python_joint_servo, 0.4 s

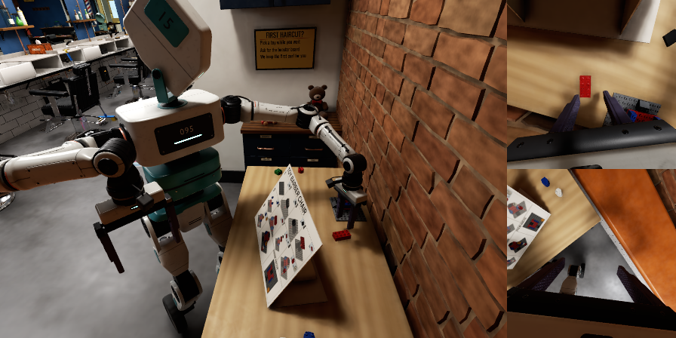R joints 116 55 -99 108 -72 97 -127, 420 -261 318, 0 0 -100, 0 -100 0, 128. L joints 76 56 -91 72 86 -76 -91, 519 423 72, 0 0 -100, -95 30 0, 57. Torso joints 347. Base. Camera 944 -321 819, -68 50 -53, 62 79 -5
right.servo_j([2.018, 0.966, -1.722, 1.884, -1.262, 1.701, -2.221])
right.gripper.move(0.128)
left.servo_j([1.330, 0.972, -1.587, 1.254, 1.504, -1.329, -1.587])
left.gripper.move(0.057)
torso.move(0.347)
base.move(0.000, 0.000, 0.000)

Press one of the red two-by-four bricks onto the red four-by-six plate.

left.servo_j([1.284, 0.905, -1.585, 1.206, 1.491, -1.284, -1.735])
